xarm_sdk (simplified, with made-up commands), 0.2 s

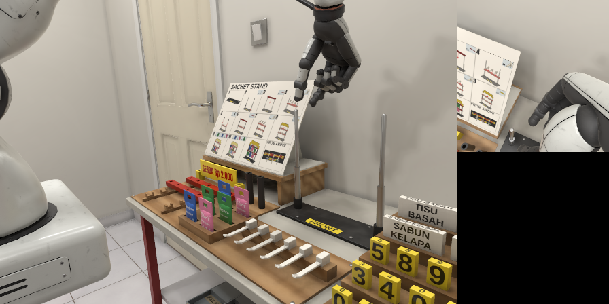R 752 44 314, -29 32 -90, 95 1 -30, 20, tips 21 37 177, 22 97 178, 9 61 105, -14 57 94, -31 56 85. Base. Camera 89 -515 376, 57 79 -22, 80 -60 -7
arm.set_servo_cartesian([751.9, 43.9, 314.2, -161.6, -18.3, 84.8])
arm.set_gripper_position(127)
arm.move_thumb(20.6, 37.3, 176.6)
arm.move_index(21.6, 96.7, 178.3)
arm.move_middle(8.7, 61.3, 105.3)
arm.move_ring(-13.8, 56.8, 94.2)
arm.move_little(-30.6, 55.7, 84.9)
base.move(0.0, 0.0, 0.0)

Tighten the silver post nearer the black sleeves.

arm.set_servo_cartesian([752.1, 61.0, 313.2, -163.9, -20.3, 94.1])
arm.set_gripper_position(126)
arm.move_thumb(20.8, 37.3, 176.7)
arm.move_index(21.0, 96.5, 178.1)
arm.move_middle(8.3, 61.9, 105.3)
arm.move_ring(-13.8, 56.7, 94.2)
arm.move_little(-30.4, 55.8, 84.9)
